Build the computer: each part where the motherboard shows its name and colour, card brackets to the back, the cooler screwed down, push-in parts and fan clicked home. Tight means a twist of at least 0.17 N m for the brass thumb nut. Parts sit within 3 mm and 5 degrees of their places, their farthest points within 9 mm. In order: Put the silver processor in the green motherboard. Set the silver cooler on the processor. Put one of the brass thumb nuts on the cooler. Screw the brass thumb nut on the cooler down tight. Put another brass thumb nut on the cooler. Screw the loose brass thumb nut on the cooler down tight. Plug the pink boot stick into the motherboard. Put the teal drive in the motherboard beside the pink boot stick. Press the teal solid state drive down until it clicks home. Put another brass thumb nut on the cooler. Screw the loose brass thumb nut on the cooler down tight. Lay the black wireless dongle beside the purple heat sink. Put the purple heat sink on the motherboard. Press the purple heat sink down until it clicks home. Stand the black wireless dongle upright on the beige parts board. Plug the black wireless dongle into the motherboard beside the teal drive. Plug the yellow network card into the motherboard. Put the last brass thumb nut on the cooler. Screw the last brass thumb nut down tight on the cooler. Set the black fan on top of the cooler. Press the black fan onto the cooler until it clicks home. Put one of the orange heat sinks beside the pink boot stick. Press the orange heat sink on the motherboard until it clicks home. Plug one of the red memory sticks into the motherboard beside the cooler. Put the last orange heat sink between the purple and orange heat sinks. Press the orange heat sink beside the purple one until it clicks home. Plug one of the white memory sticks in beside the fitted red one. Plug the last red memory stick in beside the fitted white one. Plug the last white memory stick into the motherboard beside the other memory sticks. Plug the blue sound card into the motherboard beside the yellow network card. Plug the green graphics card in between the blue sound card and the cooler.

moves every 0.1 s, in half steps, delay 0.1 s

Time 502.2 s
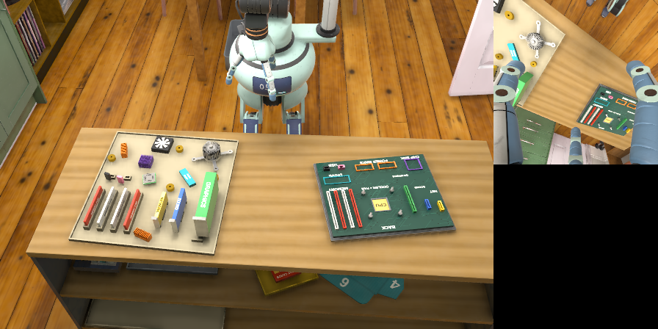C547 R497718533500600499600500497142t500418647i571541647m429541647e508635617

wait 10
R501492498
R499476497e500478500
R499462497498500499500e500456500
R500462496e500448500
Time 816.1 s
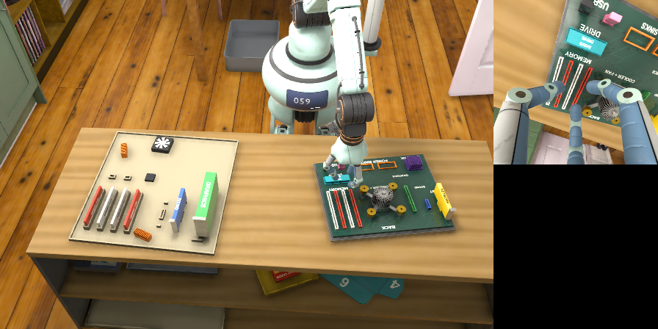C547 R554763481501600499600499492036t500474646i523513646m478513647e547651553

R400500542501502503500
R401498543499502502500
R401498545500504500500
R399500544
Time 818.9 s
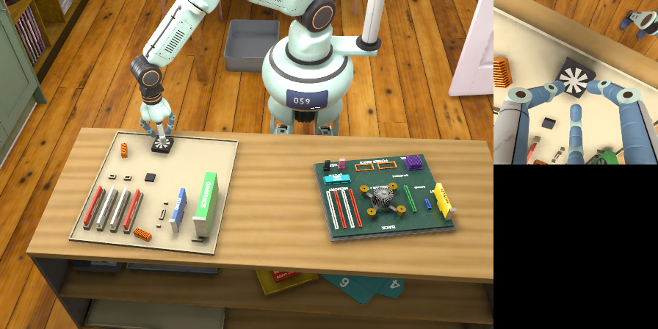C547 R417777541500600499598500479036t500474646i523513646m478513647e478663576

hold
hold
R500502500t500494500i505503500m494503500
R500506500t500482500i516509500m484509500
R501510503t500480500i518510500m482510500
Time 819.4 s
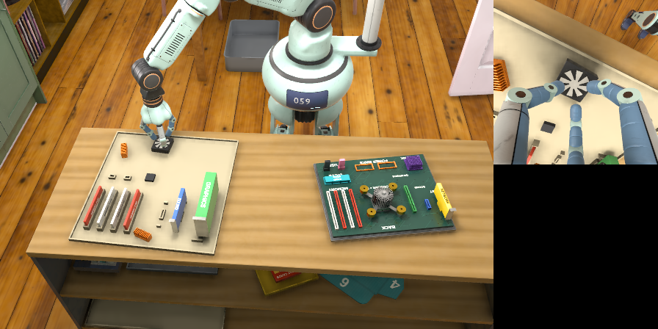C547 R417779541499600499598500479038t500473646i523513646m477514647e478664576

R501514503i514508500
R501518503
R502520501
R500520500
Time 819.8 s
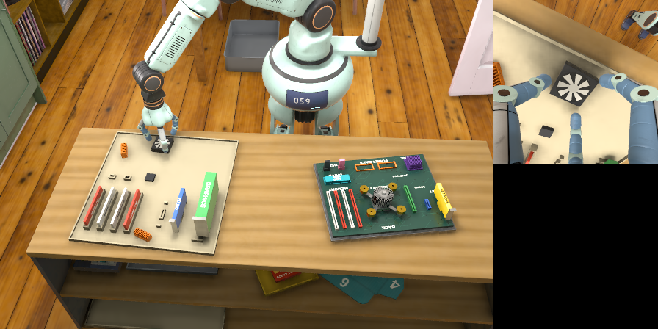C547 R418782542499600499598500479076t500454646i540523647m460523647e477665576

R500518500
R500512500
R500506500
hold
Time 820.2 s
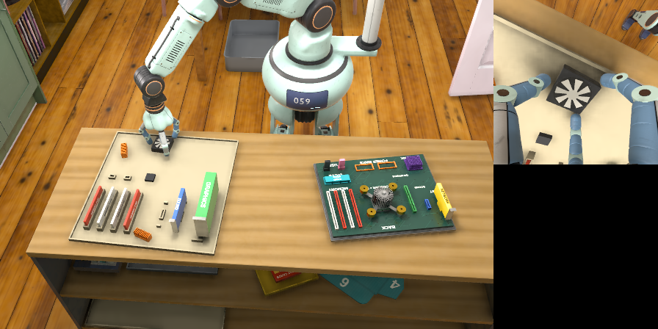C547 R418786542499600499598500479078t500453646i541523647m459523647e476667575

hold
hold
Rt500505500i496498500m504498500
hold
Rt500505500i496498500m504497500
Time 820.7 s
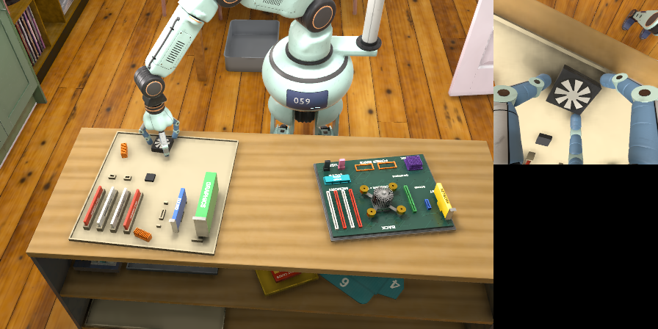C547 R418786542499600499598500479074t500455646i539522647m461523647e476667575

Rt500505500i496498500m504497500
Rt500505500i496498500m504497500
Rt500505500i496498500m505498500
Rt500501500i498499500m502499500
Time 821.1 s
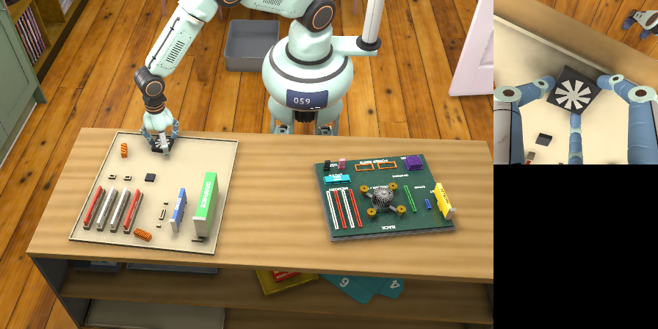C547 R418786542499600499598500479065t500460647i536521647m464520647e476667575

Rt500504499i493496498m507496498
Rt500506499i490494498m509495498
hold
R500496500i491496498
R500486500
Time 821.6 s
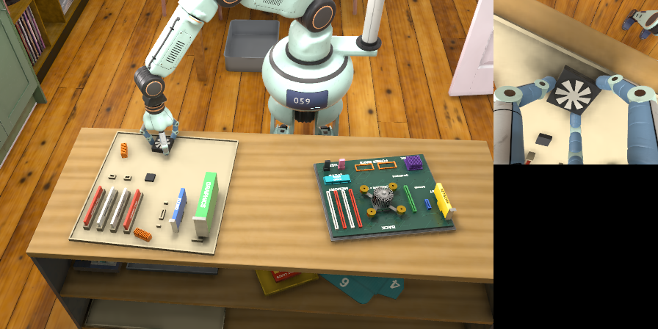C547 R418786542499600499598500479063t500461647i535520646m465520646e476667575

R512474496
R530466488500502500500
R555466476501508498500
R577470468503514499500
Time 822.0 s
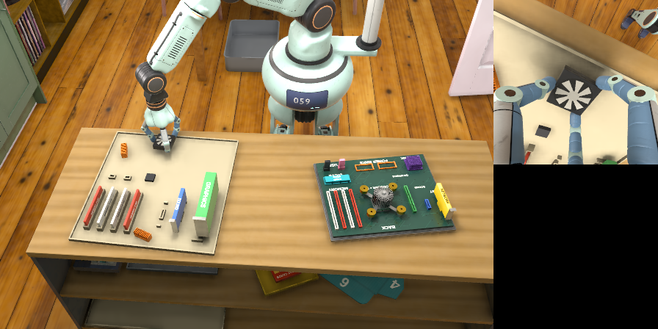C547 R421781541499600499598501478063t500461647i535520646m465519646e479663575

R593476461502520501500
R598482459500522500500
R600484460501522498500
R600486460501522498500
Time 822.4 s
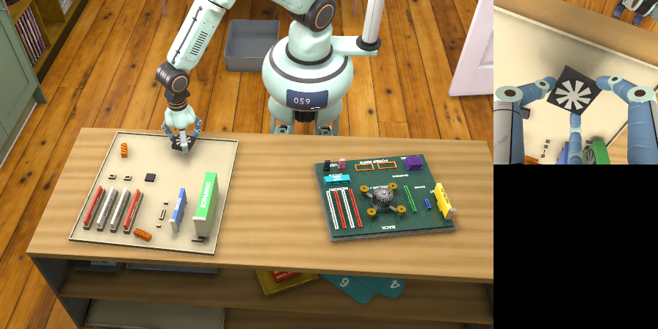C547 R440776532499600500594501465063t500461647i535520646m465519646e491654572

R600486460500524500500
R600486460500524500500
R600486460499524497500
R600486458499524497500
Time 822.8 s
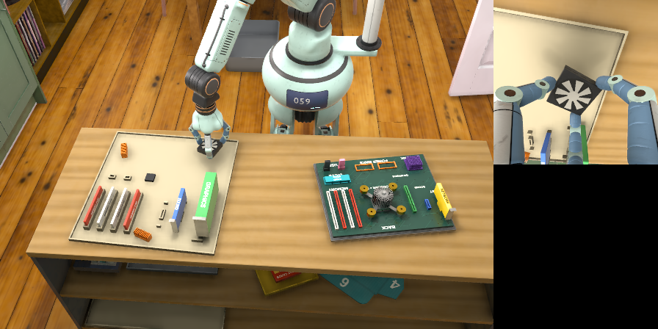C547 R461773523499600500586501449063t500461647i535520646m465519646e503648568

R598486459501522498500
R600488458501522498500
R598486459500522500500
R597488461500524500500
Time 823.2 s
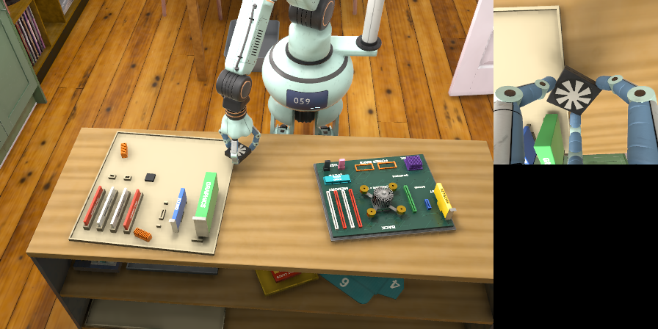C547 R484770514499600500576500435063t500461647i535520646m465519646e515645566

R600486460501524498500
R598486459499522497500
R598488459498522499500
R600488458500524500500
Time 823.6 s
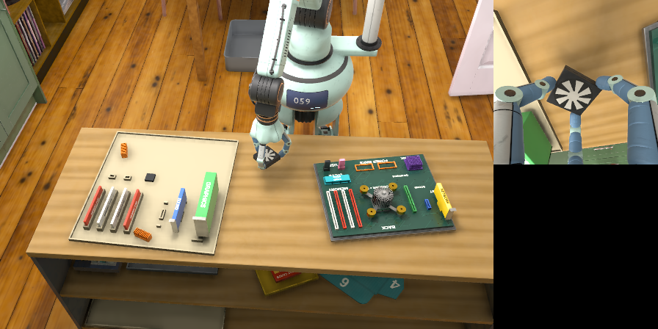C547 R505767505499600500564500423063t500461647i535520646m465519646e525643563

R600486458501524498500
R600486458499524497500
R598488459499522497500
R600488458500522500500
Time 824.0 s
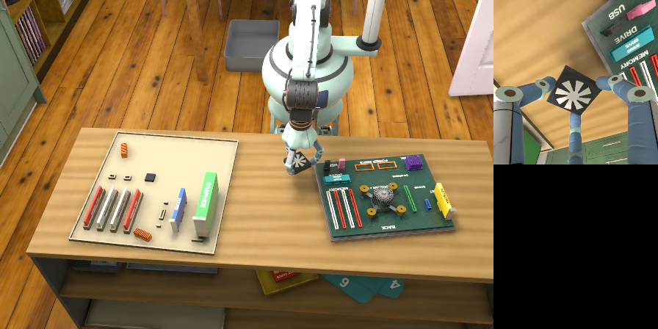C547 R527764496500600500549500413063t500461647i535520646m465519646e536644560

R600486458500524500500
R600486458498524499500
R600488458499524497500t500506498m509497498
R600488458499522497500
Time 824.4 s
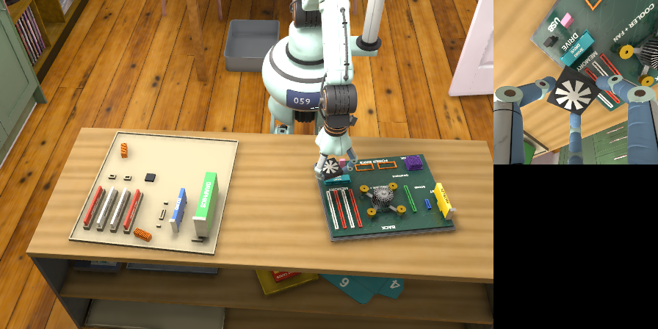C547 R549761486499600500533500405063t500461647i535520646m465519646e545647556

R601488456500522500500
R599492457500522500500
R592500463498520499500
R575510469499514497500
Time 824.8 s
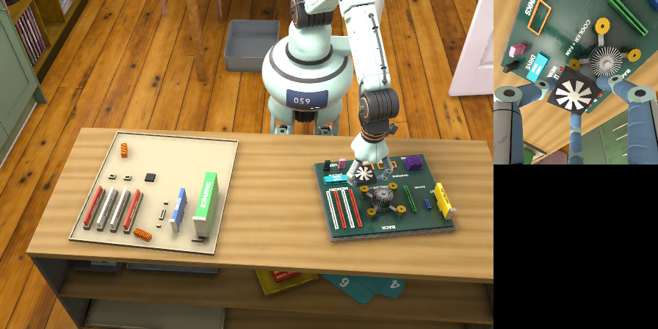C547 R571759477500600500516500401063t500462646i535520646m465520646e556654551

R554518478499508497500
R529522488
R510516496
hold
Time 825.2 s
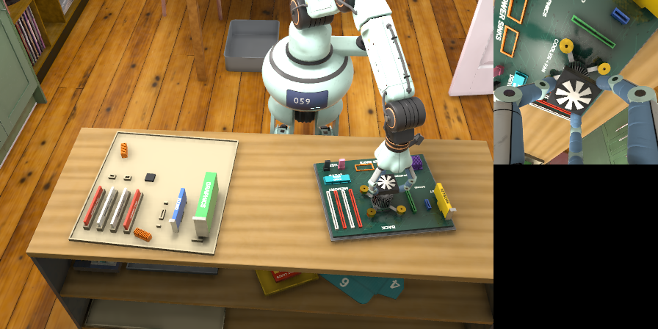C547 R583762472500600500509500400063t500462646i535520646m465520646e562660547

hold
hold
R497506501
R497514501497500501500
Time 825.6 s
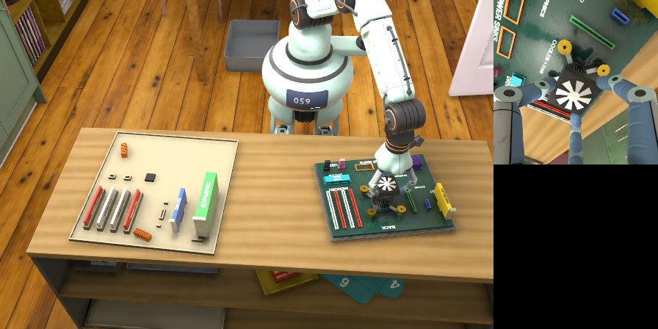C547 R584763472501600499509499400063t500462646i535520646m465520646e562661547

R497518501
R500516500
R500516500
R500514500
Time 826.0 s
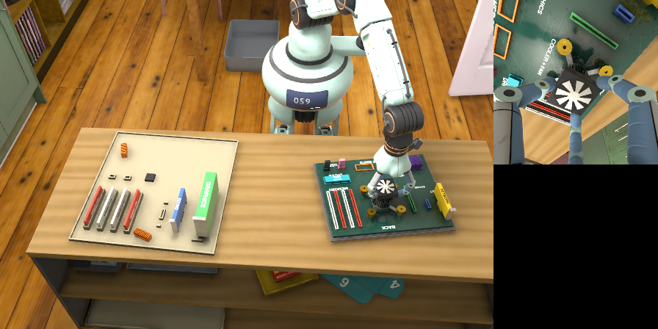C547 R583767472500600498509498400063t500462646i535520646m465520646e562662546

R500512500
R500510500
R500506500
hold
